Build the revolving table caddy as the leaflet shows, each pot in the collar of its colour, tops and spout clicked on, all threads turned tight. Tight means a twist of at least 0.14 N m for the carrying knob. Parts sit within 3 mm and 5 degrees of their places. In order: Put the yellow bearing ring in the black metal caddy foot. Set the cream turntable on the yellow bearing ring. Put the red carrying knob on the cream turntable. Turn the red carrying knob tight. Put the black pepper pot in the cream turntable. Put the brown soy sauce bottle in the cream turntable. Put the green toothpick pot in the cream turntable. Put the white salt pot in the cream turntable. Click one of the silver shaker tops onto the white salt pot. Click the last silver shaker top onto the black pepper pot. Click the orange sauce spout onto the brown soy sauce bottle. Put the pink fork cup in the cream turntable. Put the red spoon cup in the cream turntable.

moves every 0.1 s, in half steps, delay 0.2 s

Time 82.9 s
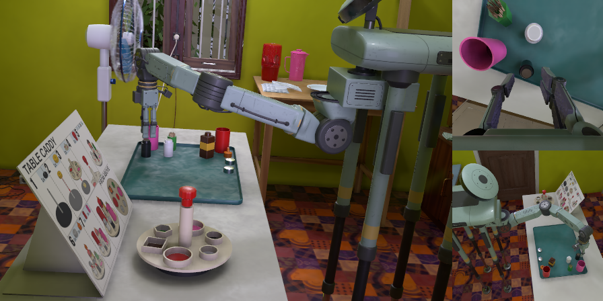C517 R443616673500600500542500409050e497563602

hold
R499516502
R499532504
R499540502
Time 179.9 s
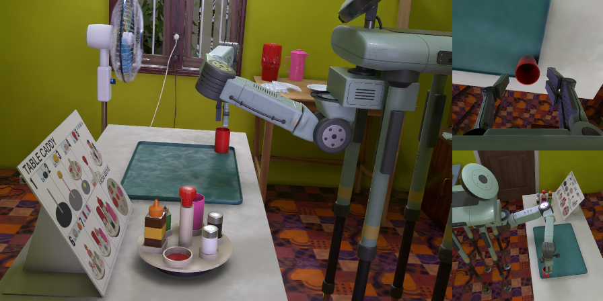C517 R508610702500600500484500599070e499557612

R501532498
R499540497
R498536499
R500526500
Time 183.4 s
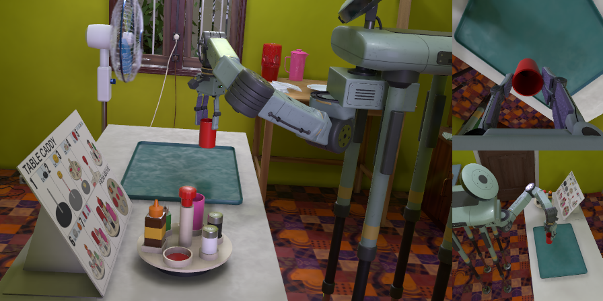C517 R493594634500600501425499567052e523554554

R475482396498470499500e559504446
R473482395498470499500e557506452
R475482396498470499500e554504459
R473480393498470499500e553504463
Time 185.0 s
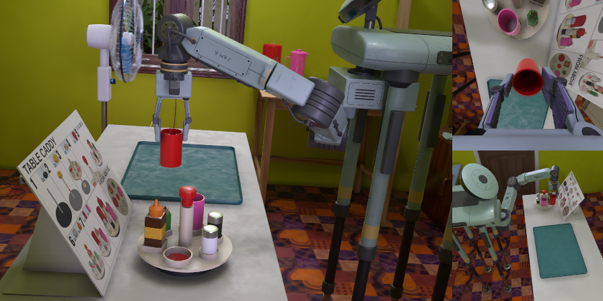C517 R473578544500600501401501483052e557551534

R482480394497468501500
R489480392497468501500
R500480396497468501500
R512480398498466499500
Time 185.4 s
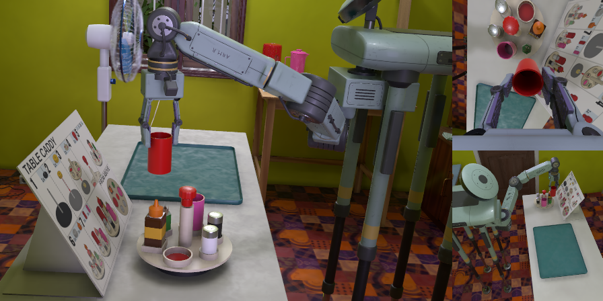C517 R470574521500600501408500460052e552549536

R529480404498466499500
R544486409497468501500
R555508422497472501500
R553540438498476499500
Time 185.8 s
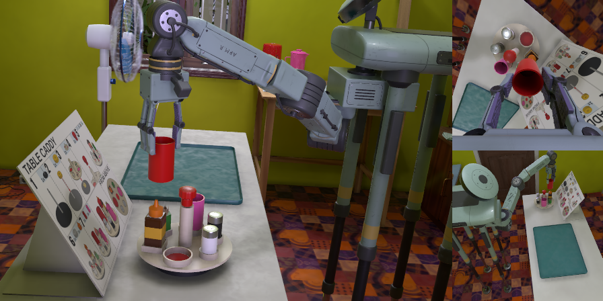C517 R477570499500600501421500438052e549547539

R536574462498484499500
R517598482500494500500
R504606495e540558463
R500602500
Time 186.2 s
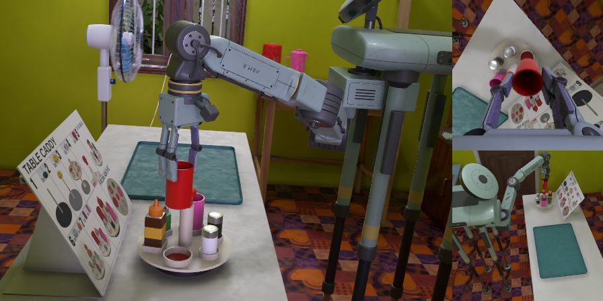C517 R486584490500600499430499429052e560554531

R500582500
R500554500
R500528500
hold
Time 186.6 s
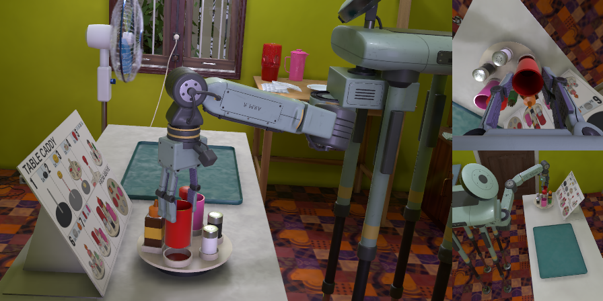C517 R486603490500600500430500429052e566564526

hold
hold
hold
R501510503
R503518503
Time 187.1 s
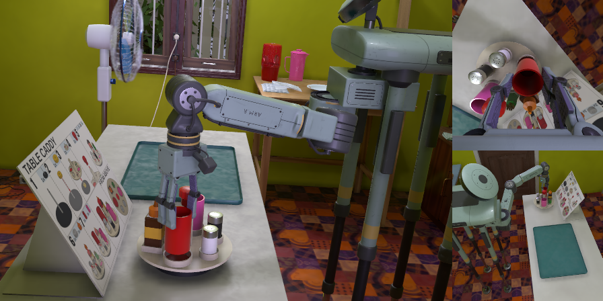C517 R486604490500600500430500429052e566564526

R502522501
R501520498
R500520500
R500518500
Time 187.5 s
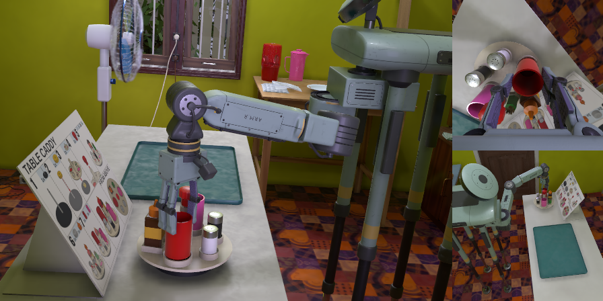C517 R486608490500600500430500429052e567566525

R500512500500498500500
hold
hold
R500502500500500500512
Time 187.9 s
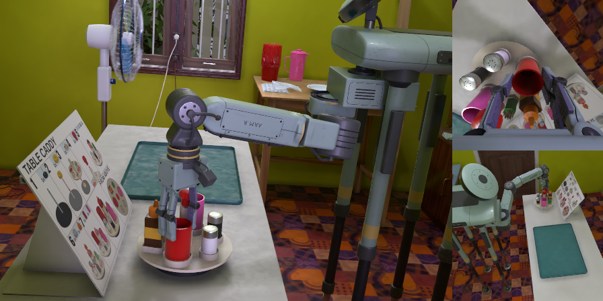C517 R486610490500600500430500428052e568567525

hold
hold
hold
hold
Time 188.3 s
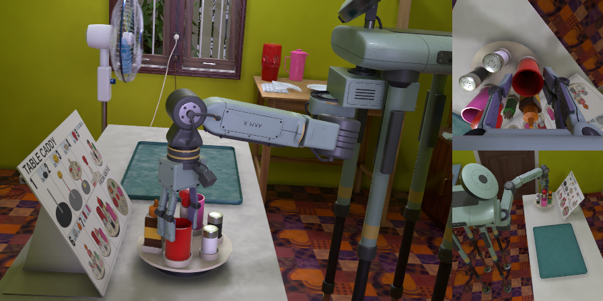C517 R486610490500600500430500428064e568567525

hold
R500478500
R500454500
R500428500
R502412501500500500526
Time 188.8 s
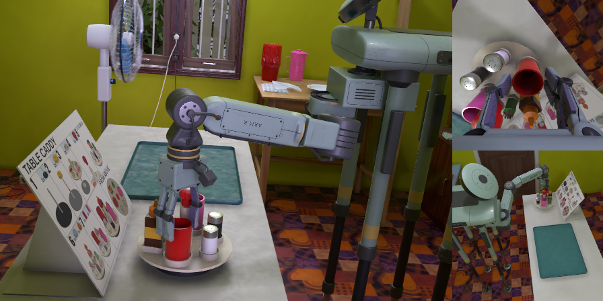C517 R486607490500600500430500428064e567565525

R502402505
R508404513
R527426533
R542448549
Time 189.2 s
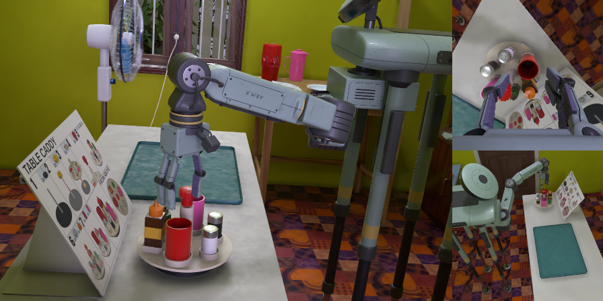C517 R487585491500600500430500428080e563555530

R543476547
R530494536
R516502520
hold
